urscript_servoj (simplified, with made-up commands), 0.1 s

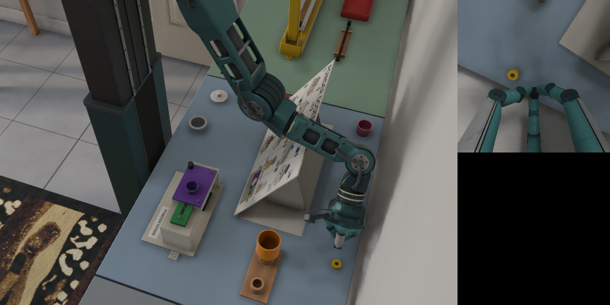R joints 8 26 54 -41 -75 -88, 518 -132 60, 5 0 -100, 0 100 0, 10, tips 0 -13 152, 12 7 152, -11 6 151. Torso joints 786. Base. Camera 452 -787 1159, -21 58 -78, 94 34 0
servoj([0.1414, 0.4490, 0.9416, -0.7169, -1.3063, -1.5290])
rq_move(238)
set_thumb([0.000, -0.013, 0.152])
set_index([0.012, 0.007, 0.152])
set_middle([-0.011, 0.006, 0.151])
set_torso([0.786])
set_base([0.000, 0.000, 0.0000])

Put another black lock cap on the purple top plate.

servoj([0.1470, 0.4517, 0.9512, -0.7065, -1.4036, -1.4088])
rq_move(255)
set_thumb([0.000, -0.001, 0.146])
set_index([-0.003, -0.002, 0.143])
set_middle([0.003, -0.002, 0.143])
set_base([0.000, 0.000, -0.0001])
